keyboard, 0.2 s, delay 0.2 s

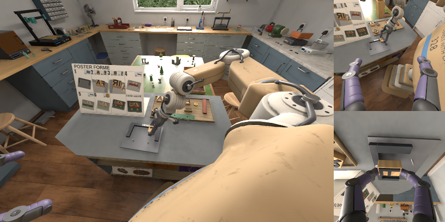R -80 488 335, -47 88 7, -16 0 -99, 45, tips 0 -31 146, 0 30 146. L -227 200 42, 49 63 61, 84 -16 -51, 126, tips 0 75 146, 0 -74 147. Base. Head -42 47. Camera 546, 0 73 68, 100 0 0

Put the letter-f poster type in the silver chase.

R> f1 x15
